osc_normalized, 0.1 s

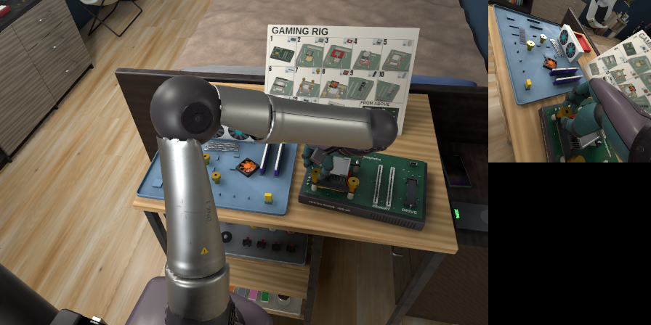R 468 -117 114, -3 4 -100, 65 76 1, 15, tips 14 31 124, 24 62 125, 6 60 125, -10 43 56, -22 42 51. Base. Camera -109 -193 774, 62 28 -73, 33 -94 -8

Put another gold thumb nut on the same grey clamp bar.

[0.000, 0.000, 0.000, 0.000, 0.000, 0.000, 1.00, 0.007, 0.000, 0.000, -0.001, -0.008, -0.008, 0.000, 0.000, 0.000, 0.000, 0.000, 0.000, 0.000, 0.000, 0.000, 0.000, 0.000, 0.000]
